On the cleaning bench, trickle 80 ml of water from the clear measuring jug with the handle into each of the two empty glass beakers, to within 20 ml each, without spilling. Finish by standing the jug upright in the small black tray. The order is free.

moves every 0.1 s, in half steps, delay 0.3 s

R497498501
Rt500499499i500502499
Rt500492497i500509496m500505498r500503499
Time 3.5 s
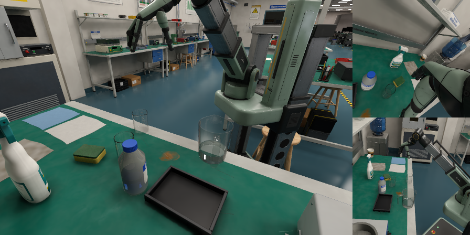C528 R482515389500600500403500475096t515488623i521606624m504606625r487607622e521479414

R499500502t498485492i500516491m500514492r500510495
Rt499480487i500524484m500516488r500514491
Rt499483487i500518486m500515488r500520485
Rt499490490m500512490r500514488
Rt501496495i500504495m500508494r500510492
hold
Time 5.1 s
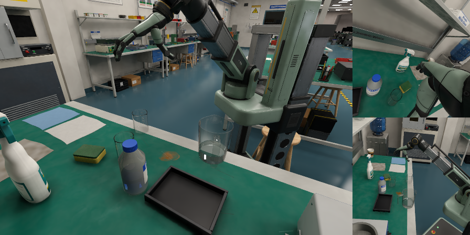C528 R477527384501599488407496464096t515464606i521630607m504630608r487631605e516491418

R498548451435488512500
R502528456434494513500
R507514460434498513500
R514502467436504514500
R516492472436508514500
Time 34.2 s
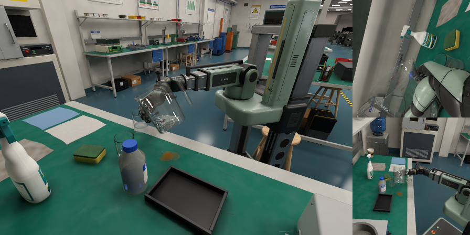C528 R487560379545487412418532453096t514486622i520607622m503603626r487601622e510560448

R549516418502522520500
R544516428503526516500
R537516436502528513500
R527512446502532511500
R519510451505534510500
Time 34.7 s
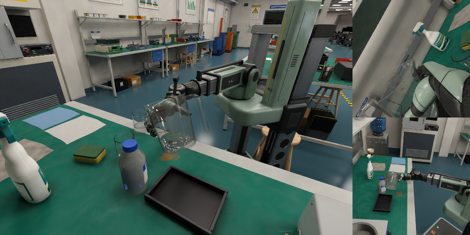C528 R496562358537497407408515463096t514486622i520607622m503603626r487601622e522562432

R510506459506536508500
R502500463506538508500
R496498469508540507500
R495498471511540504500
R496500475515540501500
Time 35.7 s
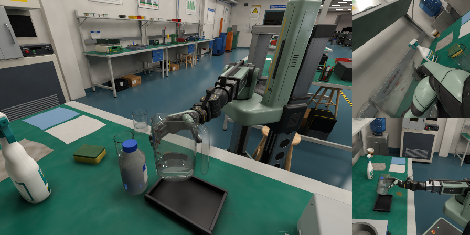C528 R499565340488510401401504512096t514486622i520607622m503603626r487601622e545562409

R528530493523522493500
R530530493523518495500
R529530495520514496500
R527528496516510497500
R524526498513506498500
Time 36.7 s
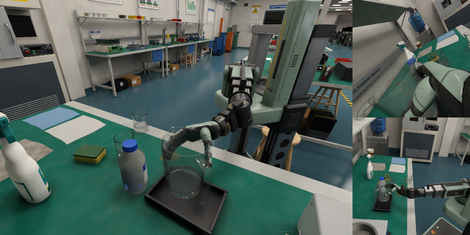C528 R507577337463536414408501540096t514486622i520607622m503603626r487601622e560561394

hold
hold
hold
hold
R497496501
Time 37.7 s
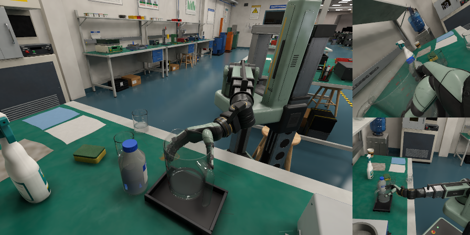C528 R508578337463538415409500540096t514486622i520607622m503603626r487601622e560561394

R500504500
R501506498t498532503i499487504r502489502
R501506498
R503506499
R503506499497500501500
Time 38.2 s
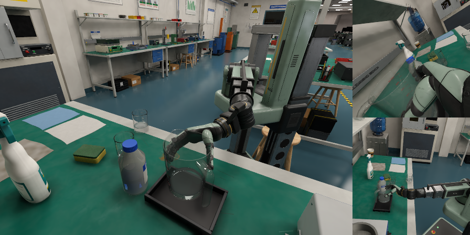C528 R508579337463538415409500540096t514486622i520607622m503603626r487601622e560562394

R503508499
R503508499
R501508498
R500508500
R499510502t497532503r501490502
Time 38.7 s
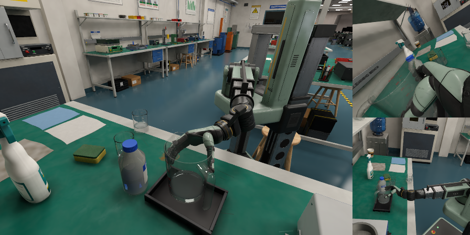C528 R509581336463537415409500540096t515486622i520607622m503603626r488601623e561564393

R499514502
R499514502
R499514502
R499512502
R499512502
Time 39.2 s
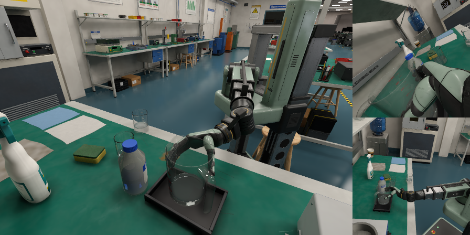C528 R509583336463537415409500540096t515486622i519607622m503603626r488601623e561566393

R497512501
R497510501
R497508503
R499506504
R499506504t496532503i501486504r500491502
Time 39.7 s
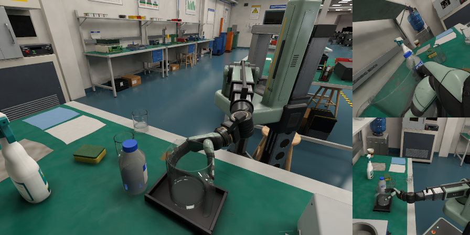C528 R509586335463537415409500540096t515486622i519607622m503603626r488601623e561568393

R499506502
hold
R499502502
hold
hold
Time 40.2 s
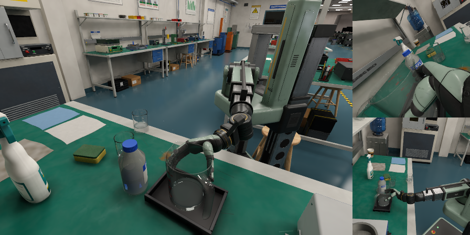C528 R509588336463537415409500540096t515486622i520607622m503603626r487601623e561570393

hold
R499500502t498525504i501490503m501479500r501493501
R499500504t499508502i500497501m501492501r500498501
Rt500499500i500501500m500501500r500501500
R500498506i500501500
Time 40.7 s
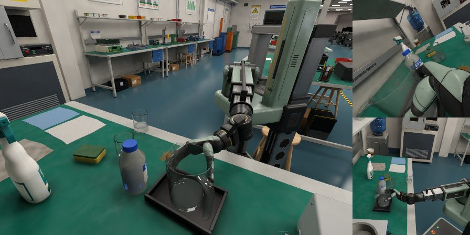C528 R509589336463537415409500540096t514486622i520607622m503603626r487601623e561570393

Ri500500499r500501500
R500496506t501502501i500500499m500501500
R502496511t501500500i500503498m500503499r500503498
R505496516t501496498i500510494m500508495r500508496
R506496519t501490494i501514491m501511493r500512493
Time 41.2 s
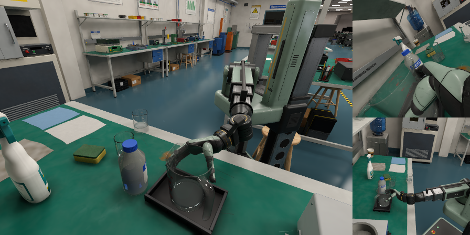C528 R509589336463537415408500540096t514482621i520609621m503605626r487602623e561571393

R507496522t502490493i501516489m501512492r500513493
R507494523t500491493m501512492r501512492
R510492527t500492493i500507496m500511492r501512492
R511488529t499492492i500503498m500511491r501509493
R512484532t500495495r500509492
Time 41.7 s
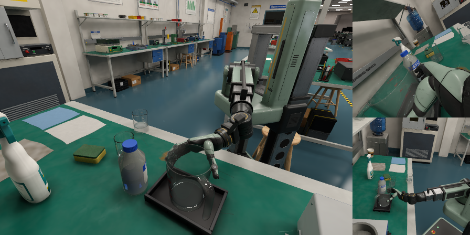C528 R511589339463537415409500540096t515474616i521623612m504616619r487614617e563570396

R513478536t500497496
R513474536
R513472536t500499499r500501499
R514468534
R512466532
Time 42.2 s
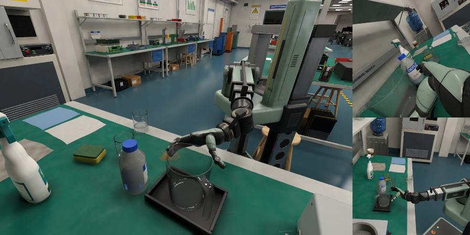C528 R513587344463537415409500540096t515465607i521630607m504630608r488630605e565568401

R511462529
R510458527
R509456524
R507456522
R505460516
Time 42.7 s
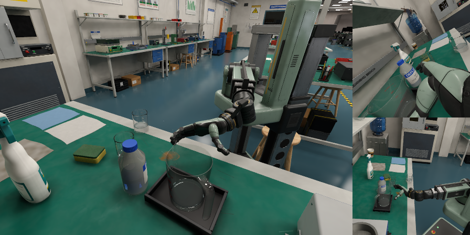C528 R516580351463537415409500540096t515464606i521630607m504630608r488631604e568563408

R502464511
R501472509
hold
R499490504
hold
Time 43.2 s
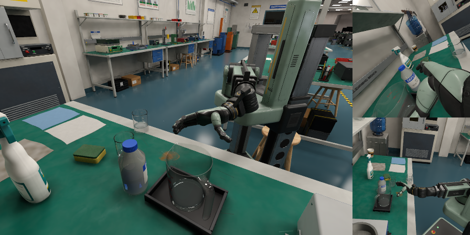C528 R517572354463537415409500540096t515464606i521630607m504630608r488631604e569557412

hold
hold
hold
hold
hold
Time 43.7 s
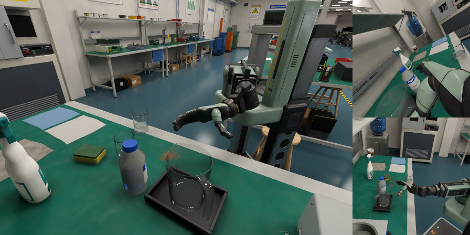C528 R518570355463537415409500540096t515464606i521630607m504630608r488631604e569556412

hold
hold
hold
hold
hold
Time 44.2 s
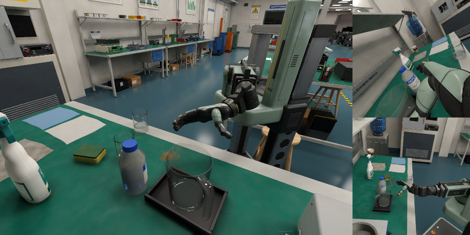C528 R518570355463537415409500540096t515464606i521630607m504630608r488631604e569556412

hold
hold
hold
hold
hold
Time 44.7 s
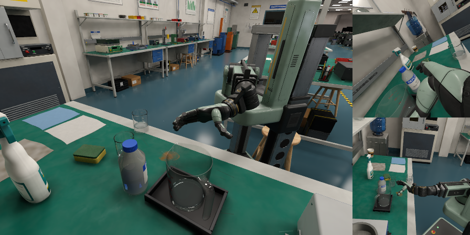C528 R518570355463537415409500540096t515464606i521630607m504630608r488631604e569556412

hold
hold
hold
hold
hold
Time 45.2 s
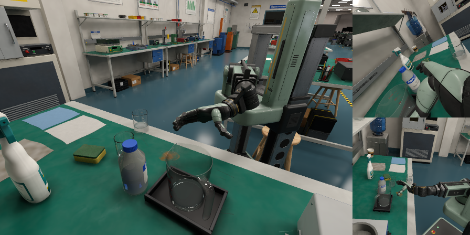C528 R518570355463537415409500540096t515464606i521630607m504630608r488631604e569556412

done
